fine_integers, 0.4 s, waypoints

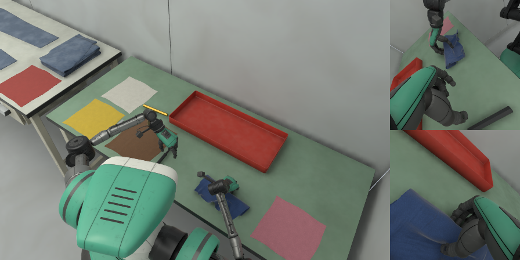R 500 -119 15, 1 0 -100, 99 -16 1, 45, tips 16 4 124, 22 64 126, 4 64 126, -13 62 121, -28 89 109. L 497 196 105, 0 -1 -100, 6 100 -1, 39, tips 15 -10 125, 15 -84 126, 6 -43 75, -10 -41 66, -22 -39 59. Base. Camera -202 -317 1274, 58 31 -76, 49 -87 3
49977,-11913,1489,23866,20264,144,4510,1635,407,12446,2188,6429,12582,434,6405,12571,-1252,6174,12150,-2812,8882,10931,49741,19630,10487,890,31381,-166,3918,1481,-962,12478,1506,-8420,12566,638,-4339,7453,-978,-4065,6578,-2169,-3893,5932,0,0,0

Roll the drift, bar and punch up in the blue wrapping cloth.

49888,-11861,1091,23864,20327,81,3011,1826,4896,11546,2039,4042,11684,427,4990,12071,-1241,5655,11981,-2747,8760,11005,49781,19623,10463,890,31386,-167,3915,1494,-1011,12478,1509,-8439,12566,636,-4340,7464,-994,-4053,6416,-2150,-3890,5938,4,0,0
